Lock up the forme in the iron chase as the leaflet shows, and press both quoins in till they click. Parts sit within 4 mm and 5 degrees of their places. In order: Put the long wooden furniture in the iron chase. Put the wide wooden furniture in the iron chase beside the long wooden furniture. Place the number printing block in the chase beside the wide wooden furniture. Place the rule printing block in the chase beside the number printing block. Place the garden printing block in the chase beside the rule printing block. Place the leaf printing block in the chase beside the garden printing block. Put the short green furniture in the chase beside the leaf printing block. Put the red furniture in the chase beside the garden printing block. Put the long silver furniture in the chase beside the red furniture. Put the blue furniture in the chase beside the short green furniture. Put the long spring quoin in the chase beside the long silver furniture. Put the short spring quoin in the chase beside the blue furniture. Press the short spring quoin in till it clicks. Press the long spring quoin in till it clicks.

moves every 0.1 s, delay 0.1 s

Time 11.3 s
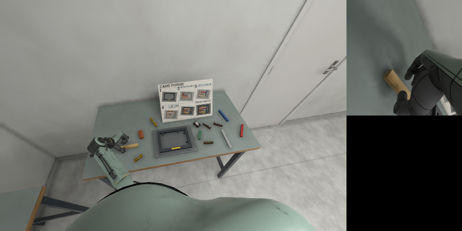C550 R425715357544590500480510597018t522530628i523582631m508552590r486548580e472659269 E469550

hold
hold
R500500500
hold
Rt500501500i500498500
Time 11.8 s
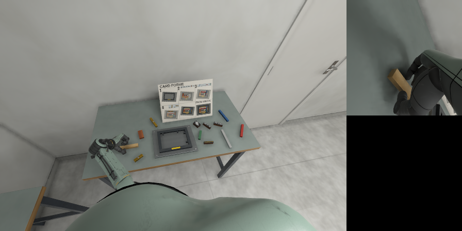C550 R425717357543590500480510597018t522530628i523582631m508552590r486548580e472659269 E469550

Rt500504500i500495500
hold
Rt500504500i500495500
Ri501495500
Rt500502500i501495500
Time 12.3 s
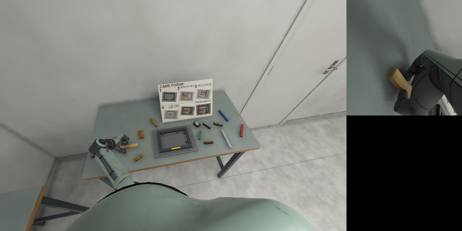C550 R425717357543590500480510597012t522534629i523578631m508552590r486548580e472659269 E469550

Ri500499500
Rt500500499i500498498m500500499
Rt501503498i501496497m500500496r500500497
Rt501505498i501494497r500500496
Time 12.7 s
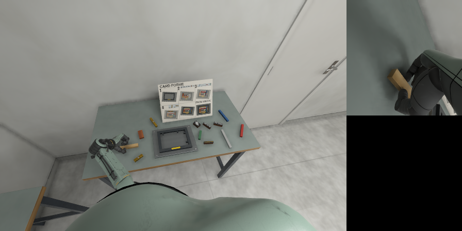C550 R425717357543590500480510597010t522534628i524575630m508552589r486548580e472659269 E469550

Rm500500496
Rt501505498i501493498m500500496r500500497
Rt500506498m500500496r500500497
R500497500m500500496r500500497
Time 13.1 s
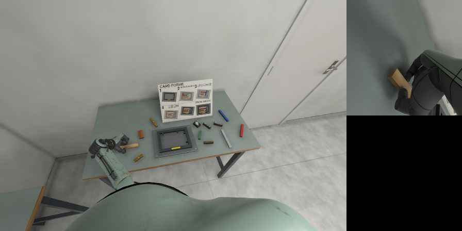C550 R425717357543590500479510597009t523536628i524574630m508552584r486548575e472659269 E469550

R500493500m500500496r500501497
R500489500m500500496r500501497
R501486500
R500486500m500501497r500501497
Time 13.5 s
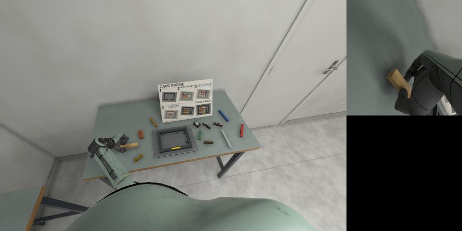C550 R425714357543590500479510597009t522536629i524574631m508553579r486549571e472659269 E469550

R500487500
R500492500
Rm500501499r500501498
hold
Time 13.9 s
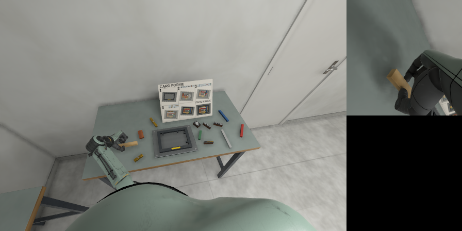C550 R425709357543590500479510597009t522536629i524574631m508554576r486551568e472659269 E469550

hold
R503491502501500502500
R506482504503499506500
R512478507506497510500
R517478509508496514500
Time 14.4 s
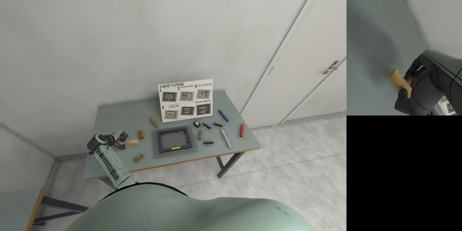C550 R428703359535593505477503597010t522536629i524574631m508554576r486551567e477661266 E469550

R520478509509496515500
R521480509510496515500
R522481509511495515500
R525482509511495515500
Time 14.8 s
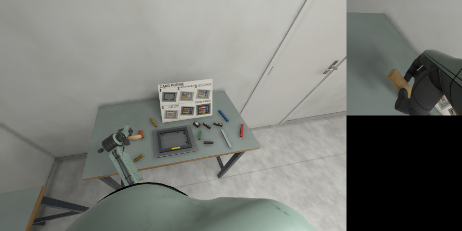C550 R434695364515597519472486595010t522536629i524574631m508554576r486551567e486664260 E469550

R529483508512496515500
R535485507512496514500
R543487506512496511500
R549489504511497508500
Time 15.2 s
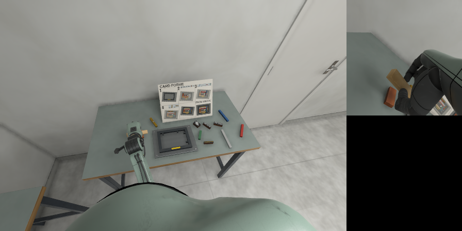C550 R447688368492593535471464589010t522536629i524574631m508554576r486551567e498667248 E469550

R552494502506499502500
R553499500501502496500
R549505498496503491500
R545510495492504488500
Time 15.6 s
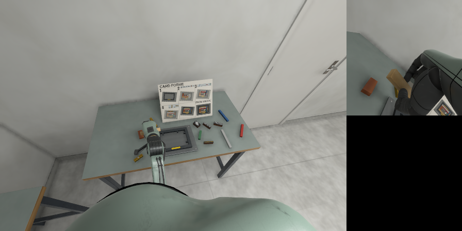C550 R472686368493591540470460587010t522536629i524574631m508554576r486551567e502668239 E469550

R538512494489505486500
R531514494487506485500
R526515494486506486500
R523517493485506486500
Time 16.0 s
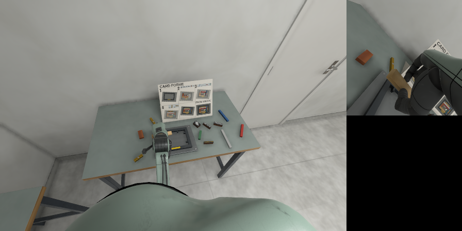C550 R487691366512596526471478593010t522536629i524574631m508554576r486551567e502668241 E469550

R521518493485506487500
R520519492485505487500
R518520492485505488500
R515521494487505490500
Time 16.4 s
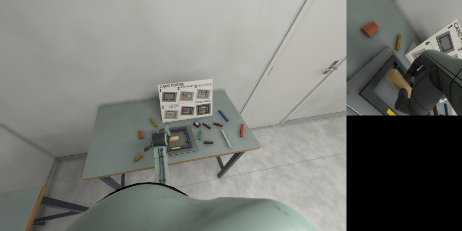C550 R498700361533594501477507597010t522536629i524574631m508554576r486551567e500667250 E469550

R510520496491503493500
R505517498495501496500
R502510499
hold
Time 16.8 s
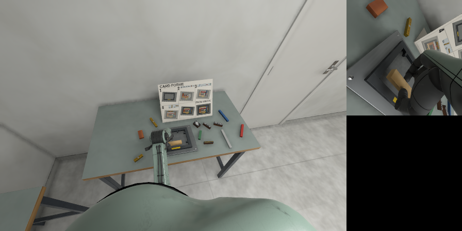C550 R501707359539592491481517597010t522536629i524574631m508554576r486551567e500667253 E469550

R500500500
hold
R500501500
R500503499499501500500
R500506499498501501500
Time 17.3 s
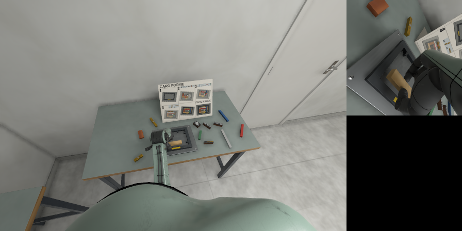C550 R501708359539592492481517597010t522536629i524574631m508554576r486551567e500667253 E469550

R500507500
R500508500
R500509500
R500509500
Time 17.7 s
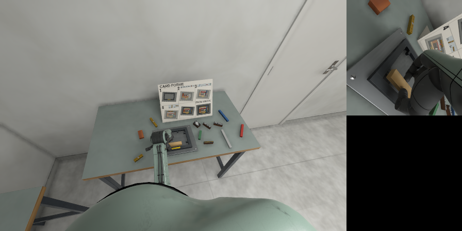C550 R501711359538592490482519596010t522536629i524574631m508554576r486551567e500667253 E469550

R498505498
R497501495
R498500496
R499500498
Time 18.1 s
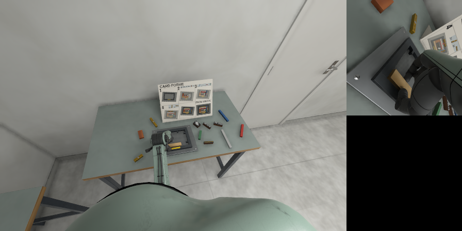C550 R501713358539592490482519597010t522536629i524574631m508554576r486551567e500667252 E469550

hold
hold
Rt501503499i501496499
Rt500501500i500499500
Rt500499500i500501500
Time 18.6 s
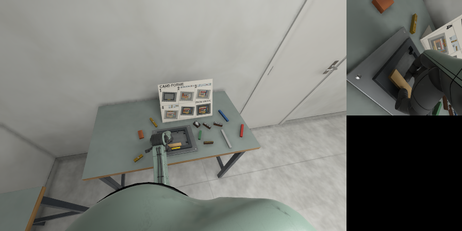C550 R500713358538592490482519597010t522536629i524574631m508554576r486551567e500667252 E469550

hold
Rt500498500i500501500
Rt500498500i500501500
Rt500494501i499505499
